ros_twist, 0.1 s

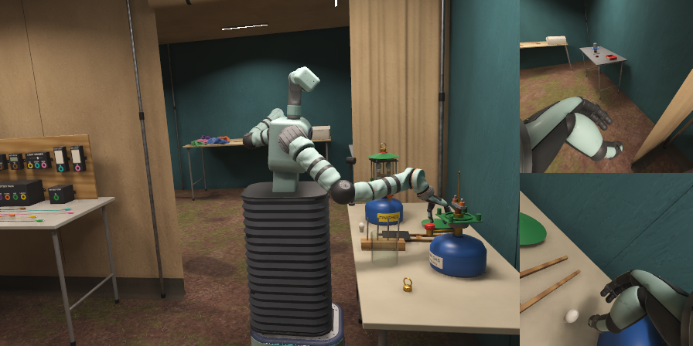R 604 -256 124, -1 7 -100, 100 3 -1, 33, tips 13 16 105, 18 63 106, 3 62 106. L -2 622 387, 65 -19 -74, -8 -98 19, 30, tips 13 -18 104, 18 -61 105, 3 -60 105. Base. Camera 244 -1858 638, -20 96 -18, 98 19 -7

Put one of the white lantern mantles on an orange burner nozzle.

right_twist: {linear: {x: 0.000, y: 0.038, z: -0.146}, angular: {x: 0.14, y: -0.05, z: 0.06}}
right_gripper: {position: 0.034}
right_thumb: {thumb_x: 0.000, thumb_y: 0.000, thumb_z: 0.000}
right_index: {index_x: 0.000, index_y: 0.000, index_z: 0.000}
right_middle: {middle_x: 0.000, middle_y: 0.000, middle_z: 0.000}
left_twist: {linear: {x: 0.000, y: 0.000, z: 0.000}, angular: {x: 0.00, y: 0.00, z: 0.00}}
left_gripper: {position: 0.030}
left_thumb: {thumb_x: 0.000, thumb_y: 0.000, thumb_z: 0.000}
left_index: {index_x: 0.000, index_y: 0.000, index_z: 0.000}
left_middle: {middle_x: 0.000, middle_y: 0.000, middle_z: 0.000}
cmd_vel: {linear: {x: 0.000, y: 0.000}, angular: {z: 0.00}}
